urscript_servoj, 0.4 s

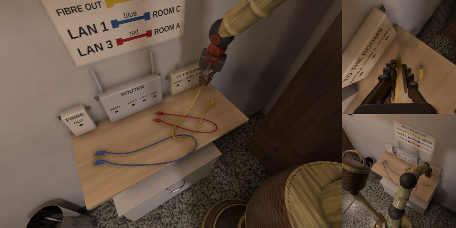R joints -23 22 17 101 -18 26 70, 629 216 109, 29 -2 -96, -50 -85 -13, 12. Torso joints 332. Camera 56 468 624, 62 -9 -78, -17 -99 -1
servoj([-0.4068, 0.3892, 0.2941, 1.7570, -0.3215, 0.4518, 1.2294])
rq_move(233)
set_torso([0.332])

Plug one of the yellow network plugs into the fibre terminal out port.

servoj([-0.4765, 0.3280, 0.2651, 1.7900, -0.0024, 0.4130, 0.9123])
rq_move(254)
